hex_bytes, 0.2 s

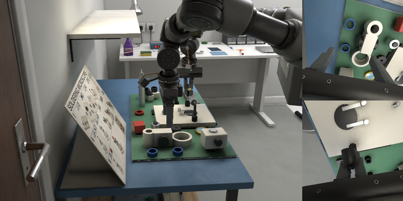R 163 479 1306, 0 100 0, -100 0 -7, 10. L 54 438 947, 0 100 0, -8 0 100, 81. Camera 1360, 0 37 93, 100 1 0

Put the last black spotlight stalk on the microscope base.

7FE80680780381C805FFF800800800800800800427
